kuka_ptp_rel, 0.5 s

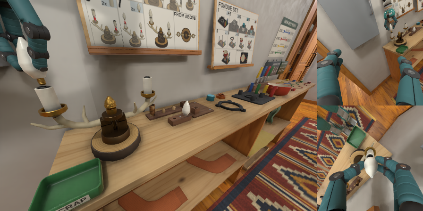R joints 114 26 -83 70 -70 89 -153, 478 51 1064, -1 1 -100, 76 65 0, 23, tips 0 -20 145, 12 20 146, -12 20 146. L joints -4 31 99 133 -58 104 -131, 169 443 1155, 88 -43 -20, -47 -78 -41, 126, tips 0 75 145, 12 -74 147, -12 -74 147. Torso joints 482. Base. Head -29 25. Camera 189 -45 1071, 79 -45 -42, -49 -87 0

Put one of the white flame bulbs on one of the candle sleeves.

R: PTP_REL {A1 -0.88, A2 -0.26, A3 -0.39, A4 0.59, A5 -0.67, A6 -0.98, A7 0.44}
R: GRIP(7.9)
L: PTP_REL {A1 0.03, A2 0.01, A3 -0.07, A4 -0.02, A5 -0.07, A6 -0.01, A7 -0.02}
